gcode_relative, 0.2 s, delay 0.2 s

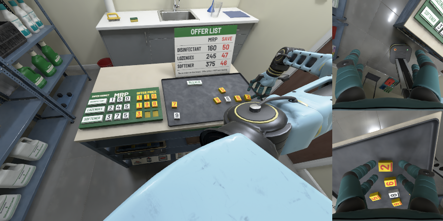R 128 -739 59, 1 1 -100, -69 72 1, 46, tips 19 -31 131, 19 31 131, -19 30 131, -19 -31 131. L 472 271 277, 0 0 -100, 0 -100 0, 112, tips 19 66 131, 19 -66 131, -19 -66 131, -19 66 131. Base. Head -40 54. Camera 107 -49 527, 45 -37 -81, -64 -77 0

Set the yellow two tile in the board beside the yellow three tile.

T1 G91 G1 X-0.2 Y-0.7 Z-0.6 A0.0 B0.0 C0.0 S46.1
